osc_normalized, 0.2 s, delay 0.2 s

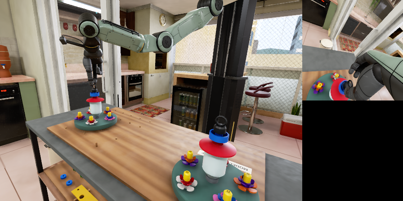R 753 32 234, 0 0 -100, -9 -100 0, 39, tips 19 27 149, 31 86 150, 8 85 150, -13 48 80. Base. Camera 725 826 345, -33 -91 -26, -94 33 3

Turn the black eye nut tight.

[0.000, 0.000, 0.000, 0.000, 0.000, 0.000, 0.31, 0.000, 0.000, 0.000, 0.000, 0.000, 0.000, 0.000, 0.000, 0.000, 0.000, 0.000, 0.000, 0.000, 0.000, 0.000]
